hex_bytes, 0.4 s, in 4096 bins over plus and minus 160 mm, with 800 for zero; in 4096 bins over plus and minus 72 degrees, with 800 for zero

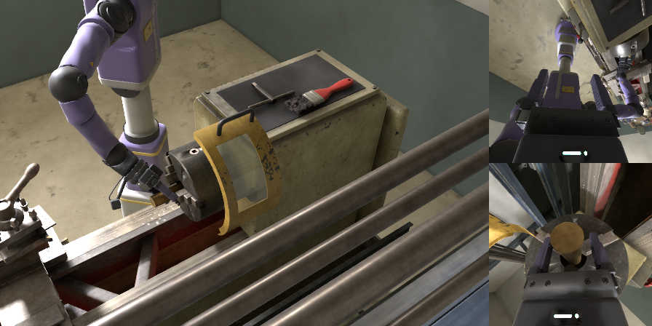R -187 981 915, 75 60 -28, -38 74 55, 58. L -21 537 1297, 0 100 0, -18 0 -98, 68. Camera 2093, 1 68 73, 100 -1 0

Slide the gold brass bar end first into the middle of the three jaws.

81C7FF6D58078038000197FB8177FC800800802000
